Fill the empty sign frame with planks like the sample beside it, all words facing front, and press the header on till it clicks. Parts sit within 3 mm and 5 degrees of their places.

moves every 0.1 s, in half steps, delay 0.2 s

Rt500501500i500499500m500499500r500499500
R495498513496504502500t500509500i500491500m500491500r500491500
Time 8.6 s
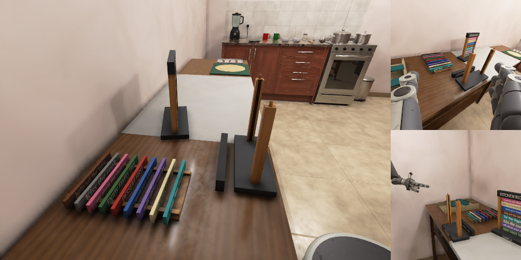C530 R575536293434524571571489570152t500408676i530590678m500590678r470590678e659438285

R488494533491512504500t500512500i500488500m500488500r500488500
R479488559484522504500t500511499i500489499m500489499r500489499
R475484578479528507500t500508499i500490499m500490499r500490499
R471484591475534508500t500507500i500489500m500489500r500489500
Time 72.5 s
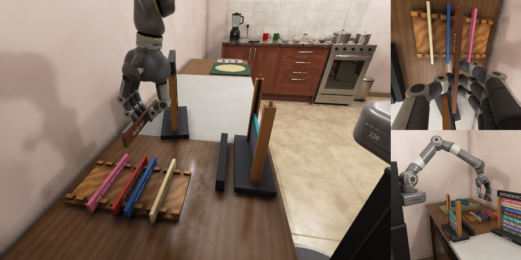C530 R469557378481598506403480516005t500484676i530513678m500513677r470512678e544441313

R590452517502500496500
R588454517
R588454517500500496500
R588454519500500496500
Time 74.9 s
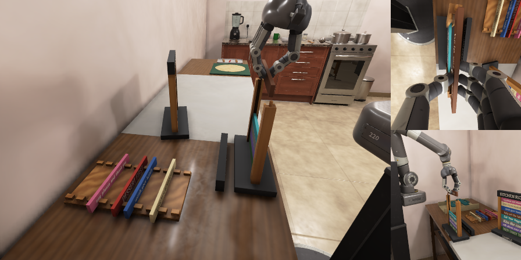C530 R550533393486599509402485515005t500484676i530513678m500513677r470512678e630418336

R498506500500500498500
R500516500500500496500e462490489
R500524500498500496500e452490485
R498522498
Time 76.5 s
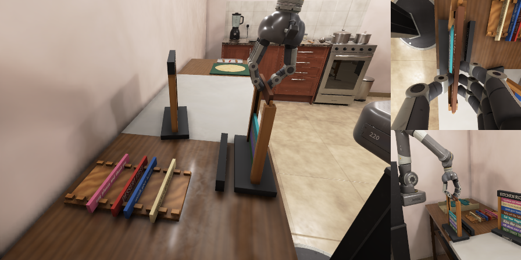C530 R550543393488599501402488516005t500484676i530513678m500513677r470513678e610415333

R500564498
R498574500
R500576500
R502568500
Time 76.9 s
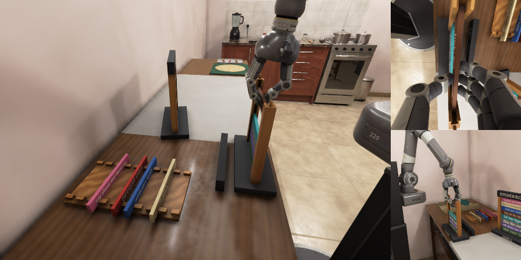C530 R550557393488599501402488516005t500485676i530513678m500513677r470512678e586418329

R502554500
R502536500
R500522498t500508497i500496499m500497499r500496499
Rt500501500i500499500m500499500r500499500
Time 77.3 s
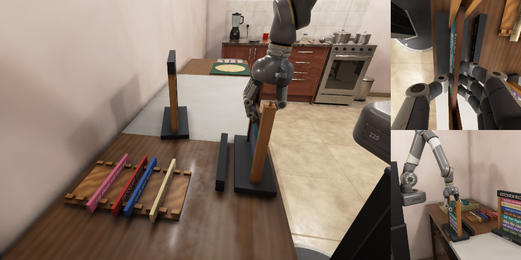C530 R550569393488599501402488516005t500485676i530513678m500513677r470512678e573422334

Rt500499500i500501500m500501500r500501500
Rt500497500i500502500m500503500r500503500
Rt500497499i500504499m500504499r500504499
Rm500503500r500503500
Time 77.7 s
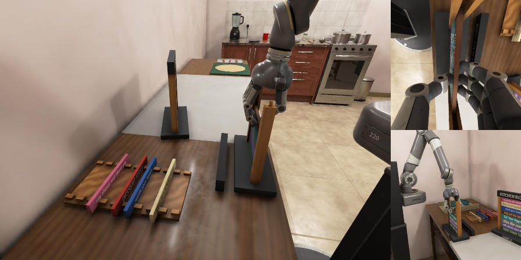C530 R550570393488599501402487516009t500482676i530515679m500515678r470514678e572423335

Rt500498500r500503500
hold
Rm500501500
Rt500499500
hold
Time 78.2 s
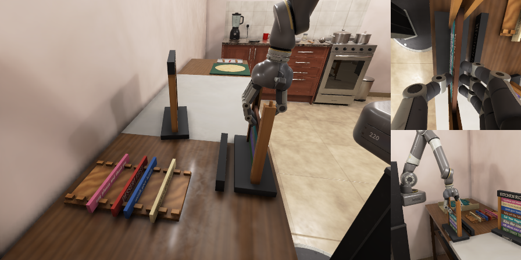C530 R550570393487599501402487516015t500480676i530518678m500518678r470518678e572423335

hold
R500478500
R494458502i500501500m500501500
R466458505t500504499i500499500m500499500r500498500
R432468509t500502500m500498500e474508480
R408486509t500505498i500498499r500497499
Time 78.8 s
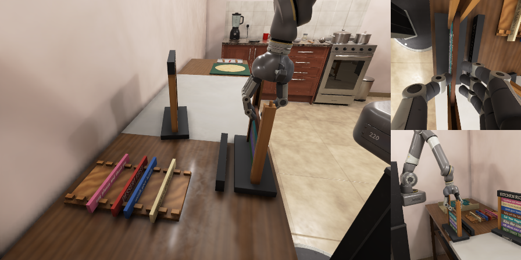C530 R547563394487599501402487516015t500480676i530518678m500518678r470518678e577421331

R402502498t500500501i500499500r500499500
R410520475500500498500
R421534455i500500501
R427540441500498500500t500499500
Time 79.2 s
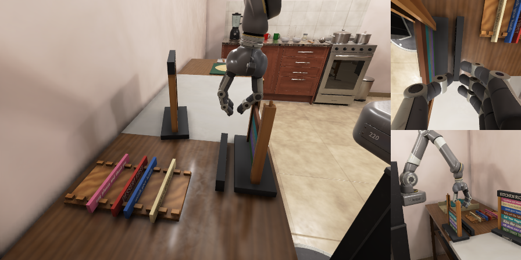C530 R527563393489599501402489516011t500482676i530517678m500517678r470516678e564426327

R429540439500498500500e453530463
R423534445500500500500e449536461
R415530451500500498500e451538467
R409524461e452540471
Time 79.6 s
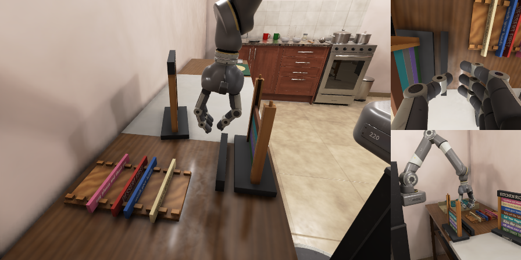C530 R510572380490600501402490515012t500481676i530517678m500516678r470516678e553433319

R407520467500500500500
R405518467
R405520465500500500500
R405520467
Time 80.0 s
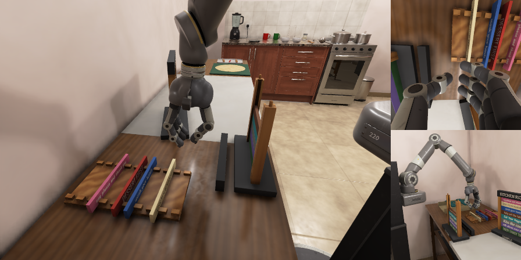C530 R489577371492600501402492515012t500481676i530517678m500516678r470516678e542443313

R406520469500500500500e456554479
R414526469e458558481
R422536473
R450542483
